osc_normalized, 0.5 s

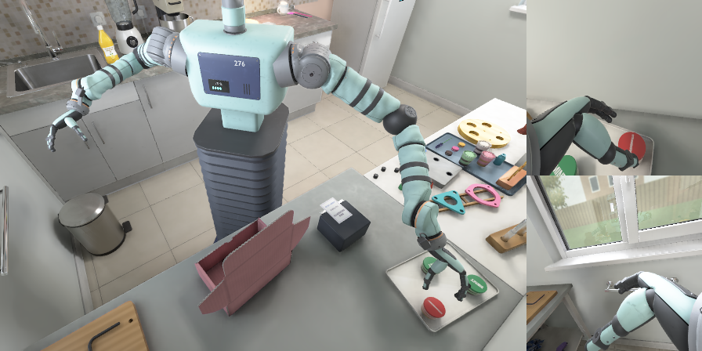R 291 -495 239, 63 53 -57, 61 -79 -6, 81, tips 13 -10 103, 18 89 104, 3 90 105. L 427 663 85, 61 -6 -79, -9 -100 0, 64, tips 13 -1 105, 17 -78 105, 4 -77 105. Base. Camera 797 287 775, -68 -17 -71, -24 97 0

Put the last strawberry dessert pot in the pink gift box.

[-0.003, -0.002, 0.000, 0.000, 0.000, 0.000, -1.00, 0.000, 0.000, 0.000, 0.000, 0.000, 0.000, 0.000, 0.000, 0.000, 0.006, 0.008, -0.012, -0.004, -0.001, 0.010, -0.59, 0.000, 0.000, 0.000, 0.000, 0.000, 0.000, 0.000, 0.000, 0.000, 0.000, 0.000, 0.000]
